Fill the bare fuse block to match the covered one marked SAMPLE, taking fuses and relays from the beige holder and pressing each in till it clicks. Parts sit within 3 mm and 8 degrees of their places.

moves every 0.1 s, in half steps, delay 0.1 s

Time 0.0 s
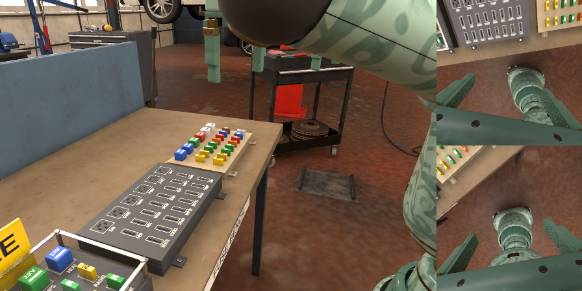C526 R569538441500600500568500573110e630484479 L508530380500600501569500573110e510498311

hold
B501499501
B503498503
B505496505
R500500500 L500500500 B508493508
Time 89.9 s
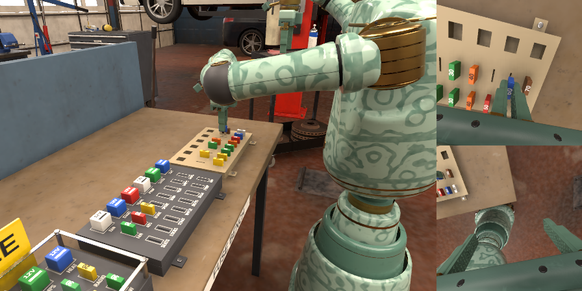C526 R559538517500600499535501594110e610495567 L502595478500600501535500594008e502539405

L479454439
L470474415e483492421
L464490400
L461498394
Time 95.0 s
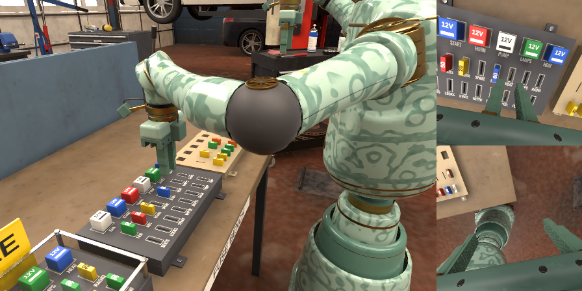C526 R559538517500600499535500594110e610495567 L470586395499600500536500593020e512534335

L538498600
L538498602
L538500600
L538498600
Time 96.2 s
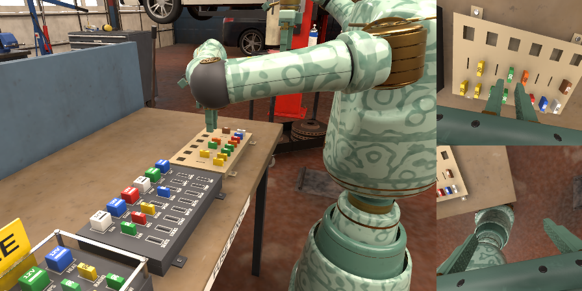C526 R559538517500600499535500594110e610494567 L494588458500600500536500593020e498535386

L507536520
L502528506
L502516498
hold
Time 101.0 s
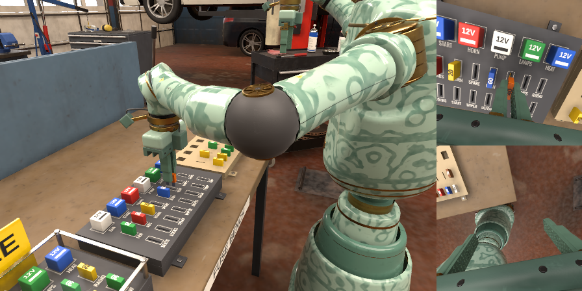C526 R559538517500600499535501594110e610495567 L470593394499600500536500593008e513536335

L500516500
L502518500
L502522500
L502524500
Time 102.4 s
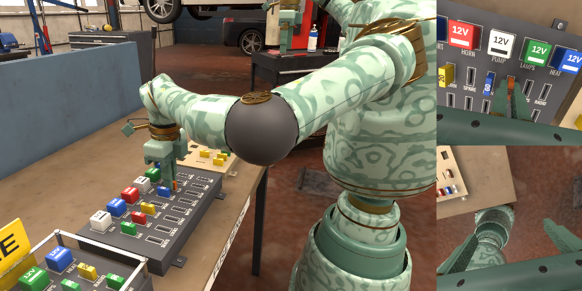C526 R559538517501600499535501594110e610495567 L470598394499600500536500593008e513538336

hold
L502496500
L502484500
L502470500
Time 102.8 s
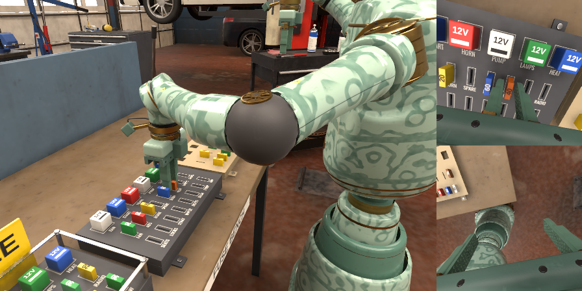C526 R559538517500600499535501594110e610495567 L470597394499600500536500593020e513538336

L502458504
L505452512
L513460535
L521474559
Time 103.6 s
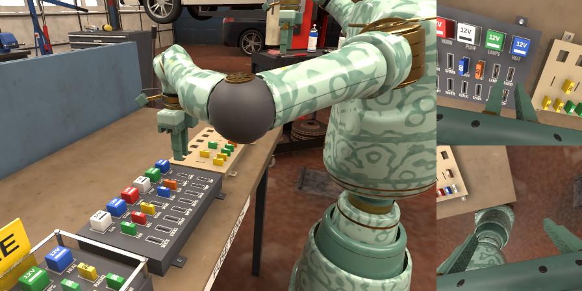C526 R559538517501600499535500594110e610495567 L475586408499600500536500593020e506534345

L538500596
L538498598e475506579
L536500598
L536504596
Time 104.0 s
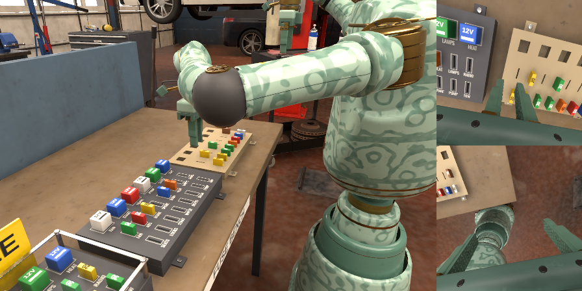C526 R559538517501600499535500594110e610495567 L484586432499600500535500593020e500534361

L534510588
L533518579
L525528559
L516534539
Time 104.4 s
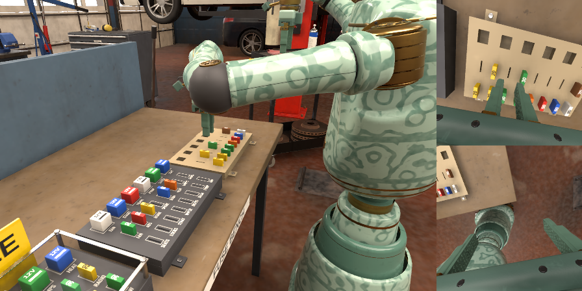C526 R559538517501600499535500594110e610495567 L491587449500600500536500593020e497535379

L507534518
L502526506
L502514498
hold
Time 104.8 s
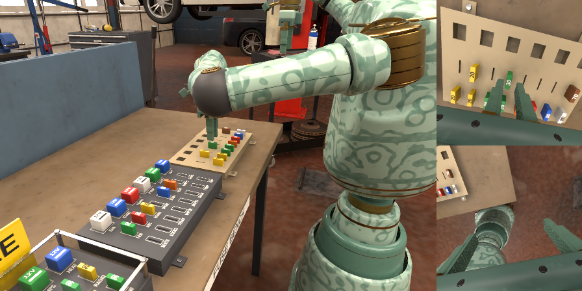C526 R559538517500600499535501594110e610495567 L494595456500600500535500594020e498540384

hold
L500500500
hold
L500506500
L500514498
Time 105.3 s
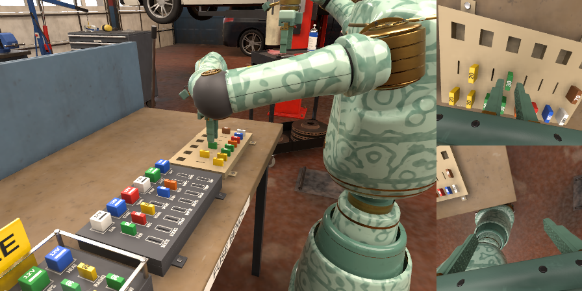C526 R559538517500600499535501594110e610495567 L494596456500600500536500593020e498540384

L500522498e506522500
L500524500
L500520500
L502514500
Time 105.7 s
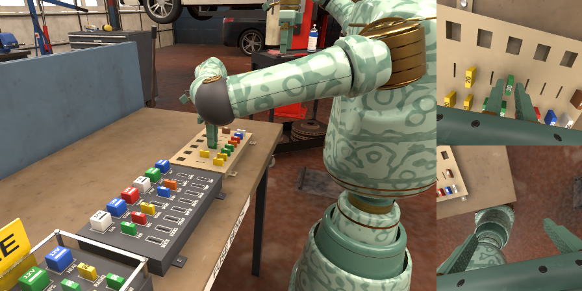C526 R559538517500600499535501594110e610495567 L493600456500600500536500593020e499544384

hold
hold
hold
L500500498500500500480
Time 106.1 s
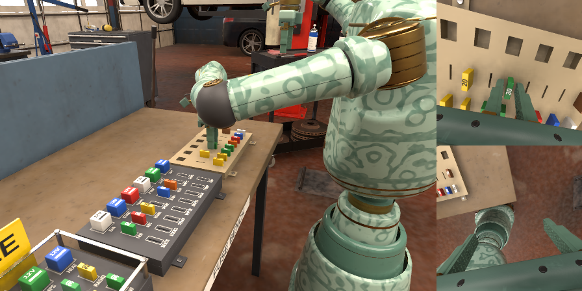C526 R559538517500600499535501594110e610495567 L494602456500600500535500593020e500545384

hold
hold
hold
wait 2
L500482500
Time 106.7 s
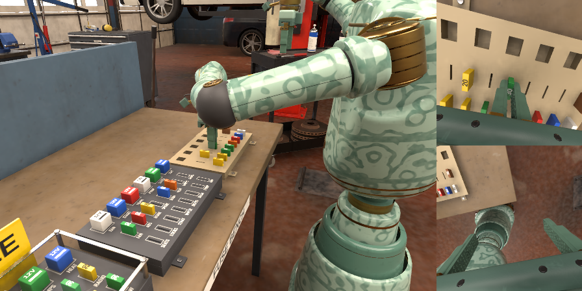C526 R559538517500600499535501594110e610495567 L493602456500600500535500593008e500545384

L500464500
L498444496
L496434490
L489438470
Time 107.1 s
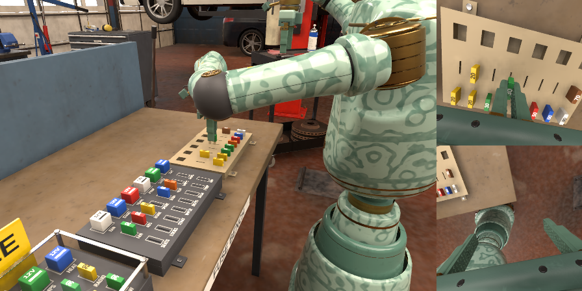C526 R559538517500600499535501594110e610495567 L493593456499600501536500593008e499541383

L480452447
L471472423
L466486406e510498416
L464496400
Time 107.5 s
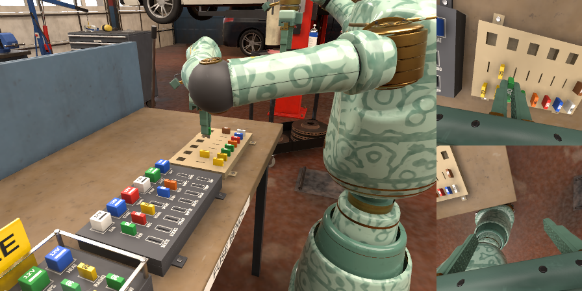C526 R559538517500600499535501594110e610495567 L489585445499600501536500593008e498534373

L464500398
L464500398
L464500400
L464504402
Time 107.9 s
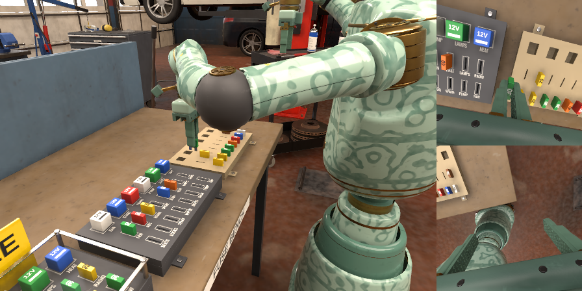C526 R559538517500600499535501594110e610495567 L481584424500600501536499593008e502534354

L466510408
L473522429
L482532449
L491532472
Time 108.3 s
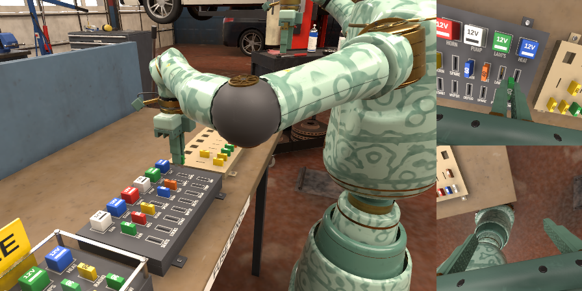C526 R559538517500600499535501594110e610495567 L474588404500600501536499593008e509534341

L497526488500500500500
L500514496
hold
hold
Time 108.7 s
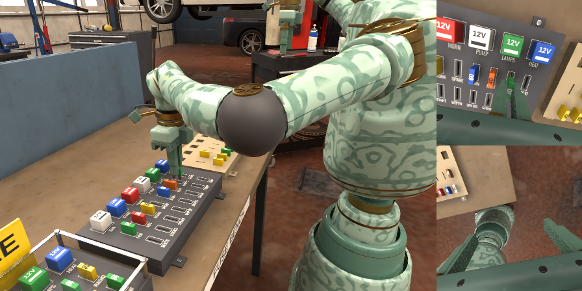C526 R559538517500600499535501594110e610495567 L472593401500600500536500593008e510537339

L500506502
L500512502
L502518500
L502520500
L502520500
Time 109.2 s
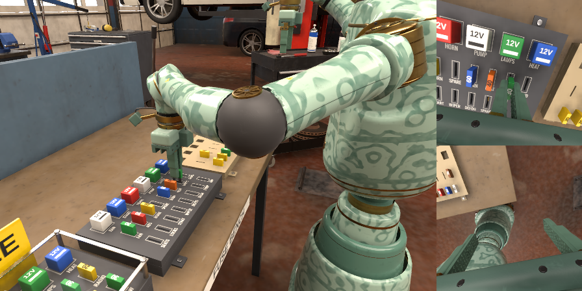C526 R559538517500600499535501594110e610495567 L472595401500600500536500593008e510538339

L502524500
L500522500
L502520500
L502508500
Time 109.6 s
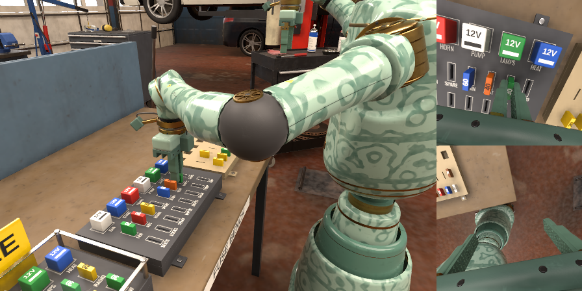C526 R559538517500600499535501594110e610495567 L473597401499600500536500593008e511539340

L502504500
L502500500
L502498500
L502496500
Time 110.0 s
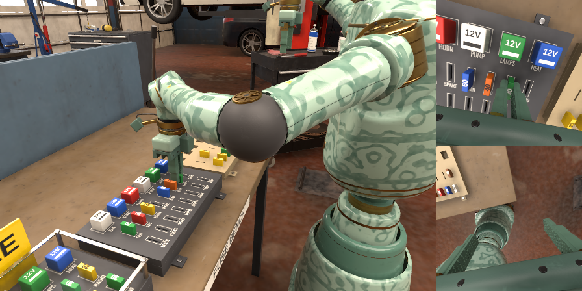C526 R559538517501600499535501594110e610495567 L472598401499600500536500593008e511539339

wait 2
L502498500500500500510
L502498500500500500512
hold
L500498500
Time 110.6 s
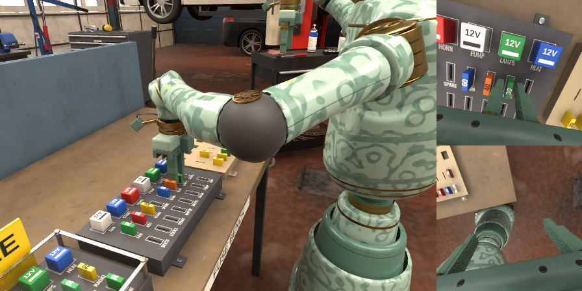C526 R559538517500600499535501594110e610495567 L473598402499600501536500593020e511539339

L500486500
L500470500
L502456504
L505452512
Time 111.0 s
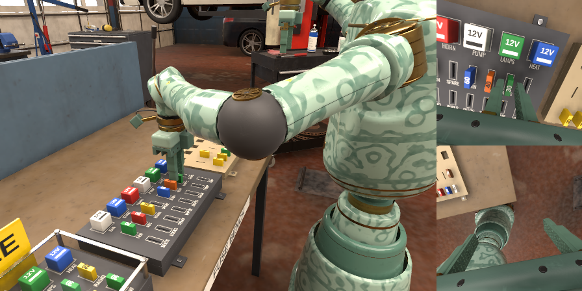C526 R559538517501600499535501594110e610495567 L473595402500600500536500593020e510538339

L513460531
L520472553
L529486575
L534494590
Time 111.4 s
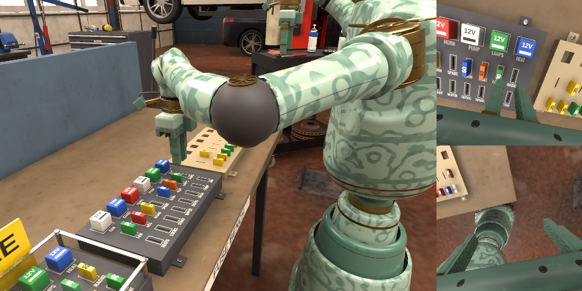C526 R559538517500600499535501594110e610495567 L475586408499600501536500593020e508534343

L536500596e469506573
L536504594e473510575
L534510588e479512571
L531516577e485514565
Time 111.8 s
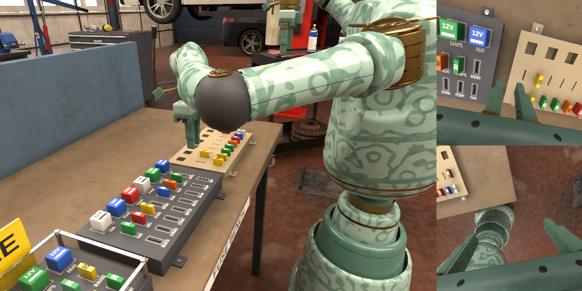C526 R559538517500600499535500594110e610495567 L483586428500600500536500593020e501535358

L524528557
L514536537
L507534516
L504526504
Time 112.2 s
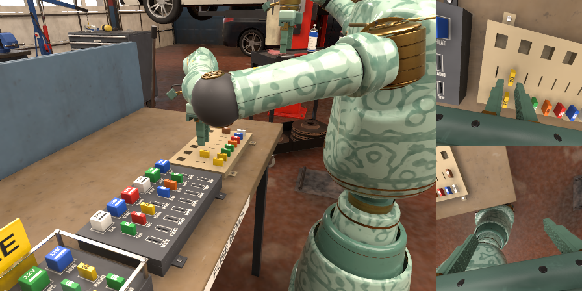C526 R559538517500600499535501594110e610495567 L488592441500600500536500593020e499539369

L502514500
hold
hold
hold
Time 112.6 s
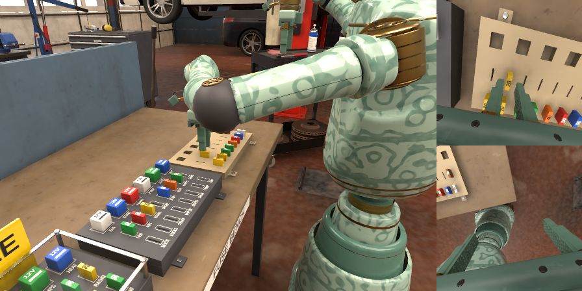C526 R559538517500600499535501594110e610495567 L488596441500600500536500593020e500541370

L500506498
L500514498
L500520498
L500522498
L500520500
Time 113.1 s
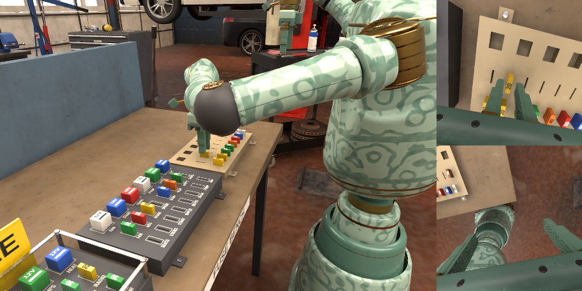C526 R559538517500600499535501594110e610495567 L488598441500600500536500593020e500543369

L502514500
hold
hold
hold
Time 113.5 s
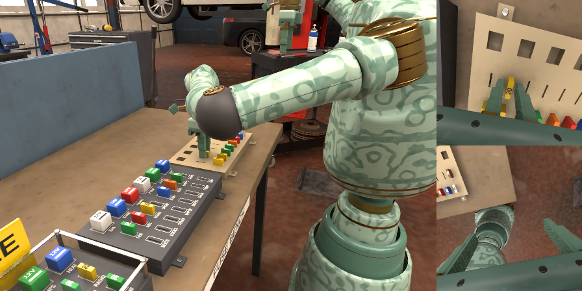C526 R559538517500600499535501594110e610495567 L488602441500600500536500593020e501545370

L500500500500500500480
hold
hold
hold
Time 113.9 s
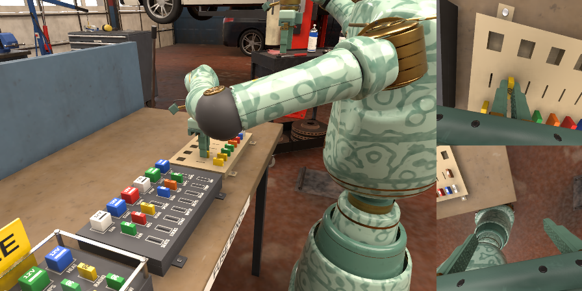C526 R559538517500600499535501594110e610495567 L488602441500600500536500593008e501545370

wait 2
L500482500
L500464498
L498446496
L496436490
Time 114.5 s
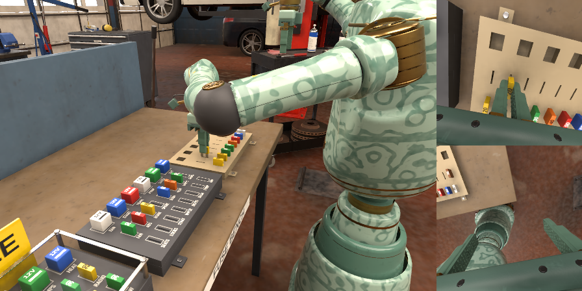C526 R559538517500600499535501594110e610495567 L488597441500600501536500593008e500543369

L489438472
L482452449
L473472425
L466488408e523500425
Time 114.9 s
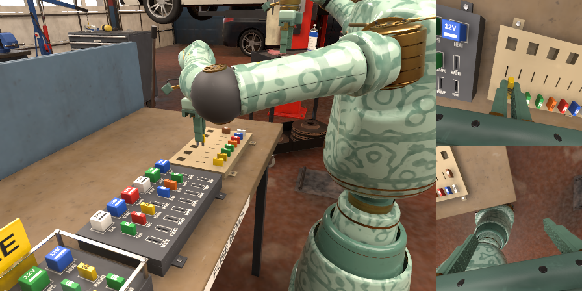C526 R559538517500600499535501594110e610495567 L485585433500600501536499593008e499535364

L466500404
L468508413
L475522431
L482534451
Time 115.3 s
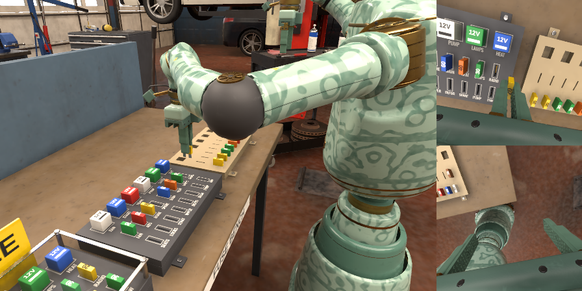C526 R559538517500600499535501594110e610495567 L477586414500600501536499593008e505535348

L491532472
L497526488
L500514498
hold
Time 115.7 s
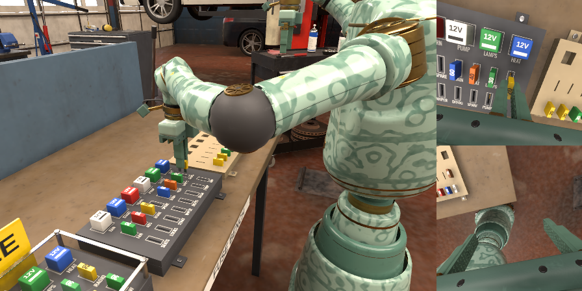C526 R559538517500600499535501594110e610495567 L475592409500600500536500593008e508538344

hold
hold
L502506500
L502512500
L500518498
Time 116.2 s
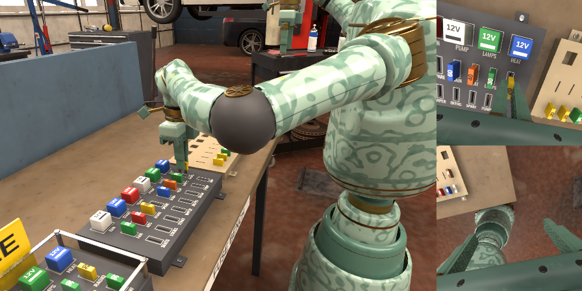C526 R559538517500600499535501594110e610495567 L475593409500600500536500593008e508538344

L500520498
L502522500
L502526498
L502524498
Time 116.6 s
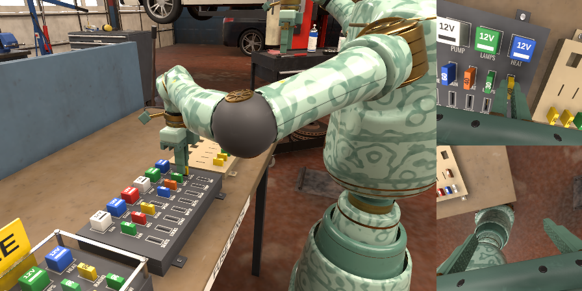C526 R559538517500600499535501594110e610495567 L475597409499600501536500593008e508540344

hold
L500510498
L500504498
L500502498
L500498500
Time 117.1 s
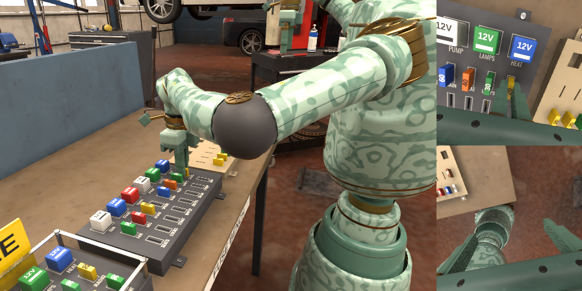C526 R559539517500600499535501594110e610495567 L475598409500600501536500593008e508541344

hold
hold
L500498500500500500510
L500498498500500500509
hold
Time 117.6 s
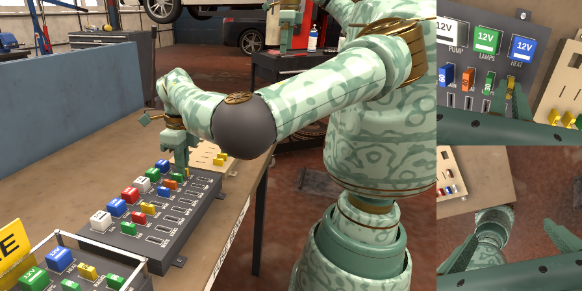C526 R559538517500600499535501594110e610495567 L475598409500600500536500593018e508541344

L502500500
L502500500500500500503
L502500500
L502490500
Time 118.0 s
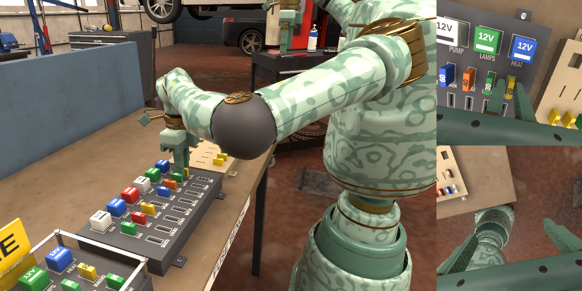C526 R559538517500600499535501594110e610495567 L475598409500600500536500593019e508541344

L500474500
L502460502
L506452508
L517458525
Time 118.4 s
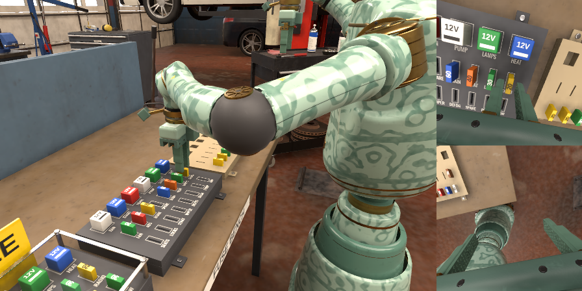C526 R559538517500600499535501594110e610495567 L476593409500600501536500593020e508538344

L534468549
L547482570
L557492582
L560498589
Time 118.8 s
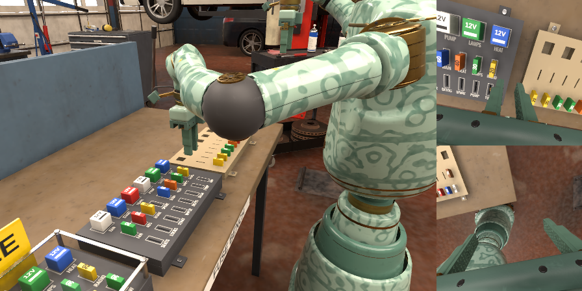C526 R559538517501600499535500594110e610495567 L482586419499600500536500593020e504535349

L560498591
L560500589e479504579
L562500589e482504583
L560506587e488504586
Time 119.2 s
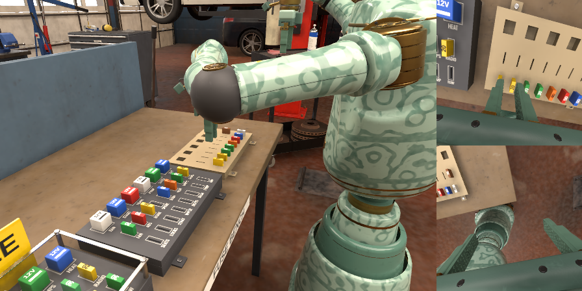C526 R559538517501600499535500594110e610495567 L495586438500600500536500593020e499534365

L557510583e494508584
L547520568
L534532550
L521536529
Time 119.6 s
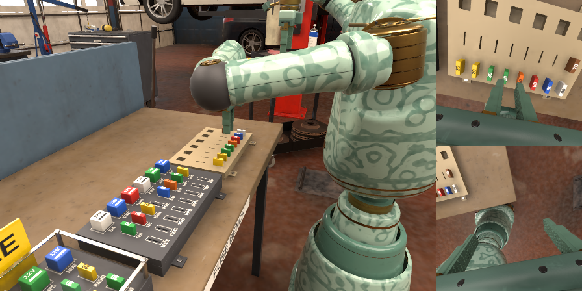C526 R559538517500600499535501594110e610495567 L507588455500600500536500593020e498536383

L510534510
L504522500
hold
L500500500
